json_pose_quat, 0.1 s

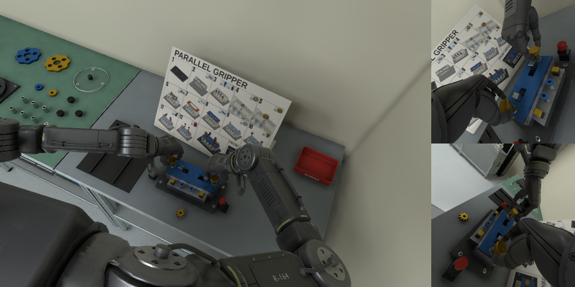R 443 -201 99, 0 -2 -100, 17 98 -2, 16, tips 14 20 105, 13 60 106, 6 38 53, -8 34 48, -18 34 43. L 461 -59 101, 0 1 -100, -82 57 1, 14, tips 10 -21 105, 13 -59 106, 5 -37 53, -8 -35 48, -18 -33 43. Base. Camera 70 -265 876, 53 11 -84, 28 -96 6
{"right": {"position": [0.443, -0.201, 0.099], "rotation": [0.002, -0.088, -0.996, 0.009], "gripper": 0.016, "thumb": [0.014, 0.020, 0.105], "index": [0.013, 0.060, 0.106], "middle": [0.006, 0.038, 0.053], "ring": [-0.008, 0.034, 0.048], "little": [-0.018, 0.034, 0.043]}, "left": {"position": [0.461, -0.059, 0.101], "rotation": [0.001, -0.465, 0.885, 0.004], "gripper": 0.014, "thumb": [0.010, -0.021, 0.105], "index": [0.013, -0.059, 0.106], "middle": [0.005, -0.037, 0.053], "ring": [-0.008, -0.035, 0.048], "little": [-0.018, -0.033, 0.043]}, "base": [0.000, 0.000, 0.000]}

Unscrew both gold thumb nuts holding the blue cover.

{"right": {"position": [0.443, -0.200, 0.100], "rotation": [0.001, -0.388, -0.922, 0.002], "gripper": 0.020, "thumb": [0.014, 0.017, 0.105], "index": [0.012, 0.061, 0.105], "middle": [0.006, 0.036, 0.058], "ring": [-0.009, 0.034, 0.051], "little": [-0.018, 0.033, 0.046]}, "left": {"position": [0.462, -0.058, 0.102], "rotation": [-0.001, -0.176, 0.984, 0.002], "gripper": 0.018, "thumb": [0.010, -0.018, 0.105], "index": [0.014, -0.062, 0.106], "middle": [0.005, -0.036, 0.053]}}
